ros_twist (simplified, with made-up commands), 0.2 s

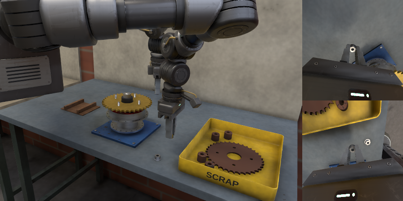R 442 -253 75, 1 0 -100, -90 -43 -1, 16. L 611 36 110, 1 0 -100, -53 -84 -1, 16. Base. Camera -54 -786 471, 57 74 -36, 80 -60 3

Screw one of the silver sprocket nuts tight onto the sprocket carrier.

right_twist: {linear: {x: -0.022, y: -0.047, z: 0.200}, angular: {x: 0.00, y: 0.00, z: 1.31}}
right_gripper: {position: 0.000}
left_twist: {linear: {x: -0.104, y: -0.016, z: 0.234}, angular: {x: -0.01, y: 0.01, z: -0.32}}
left_gripper: {position: 0.000}
cmd_vel: {linear: {x: 0.000, y: 0.000}, angular: {z: 0.00}}
